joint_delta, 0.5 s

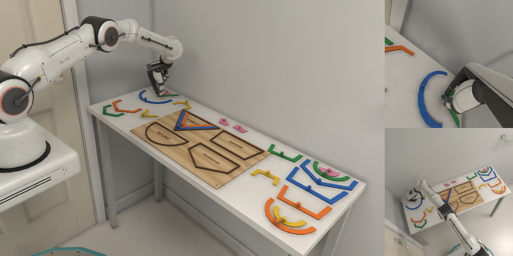R joints -9 70 44 26 60 -111, 831 251 28, 14 -2 -99, 21 98 1, 0, tips 22 52 176, 23 80 178, 9 62 99, -14 57 89, -30 57 80. Torso joints 550. Base. Camera -182 -835 690, 66 56 -51, 66 -75 3

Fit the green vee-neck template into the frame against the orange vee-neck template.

R538381661537476433500t501509497i501491497m500500492r499502492l500502494
